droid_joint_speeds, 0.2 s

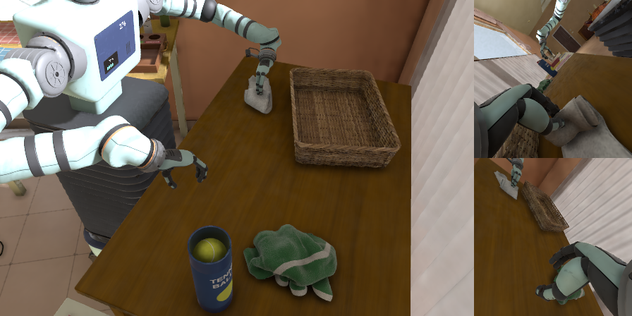R joints 14 94 -8 126 105 -50 12, 430 -299 951, 7 6 -100, 77 64 9, 44, tips 13 11 104, 18 68 105, 4 68 106. L joints 31 66 -30 90 149 -71 -64, 465 259 840, 7 -41 -91, -12 90 -41, 1, tips 13 -27 104, 18 -41 105, 7 -41 106. Torso joints 215. Base. Camera 686 -743 1514, -21 68 -70, 96 29 0

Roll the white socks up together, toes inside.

[0.00, 0.01, 0.01, 0.00, 0.01, 0.00, 0.00, 0.44, 0.000, 0.000, 0.000, 0.000, 0.000, 0.000, 0.000, 0.000, 0.000, -0.55, -0.10, 0.46, 0.01, -0.15, 0.42, -0.11, 1.00, 0.000, 0.000, 0.000, 0.000, 0.000, 0.000, 0.000, 0.000, 0.000, -0.003, 0.000, 0.000, 0.00]
